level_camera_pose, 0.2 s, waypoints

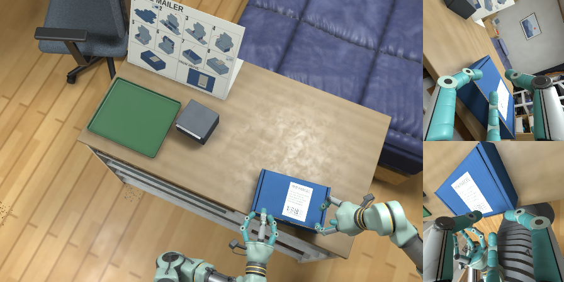R 344 1167 165, -39 91 12, 19 21 -96, 46, tips 0 -31 146, 27 15 146, -28 14 147. L 155 1197 178, 17 18 97, 3 -98 18, 45, tips 0 31 147, 26 -15 146, -26 -15 146. Base. Camera 2052, 0 94 34, 100 0 0
R586792291461591512519521404046t500500500i500500500m500500500 L539799295517518597503402518045t500500500i500500500m500500500 B500500500

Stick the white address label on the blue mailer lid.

R608784284461591512518521404043t500502500i499500500m502500500 L516797312510518598502402518045m501501500
